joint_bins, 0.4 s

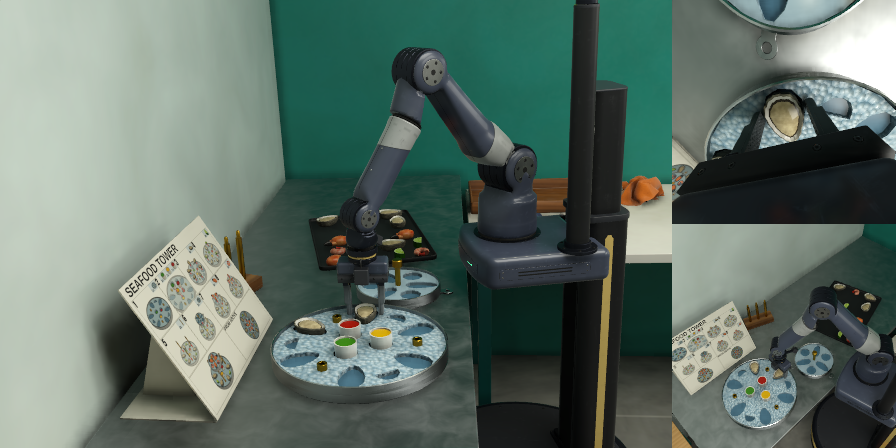R joints -27 50 94 0 36 129, 446 194 44, 0 0 -100, -98 21 0, 61. Torso joints 543. Base. Camera 588 1719 761, -6 -95 -32, -99 8 -7

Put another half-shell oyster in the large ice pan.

133 108 136 128 140 123 142 128 128 128 128
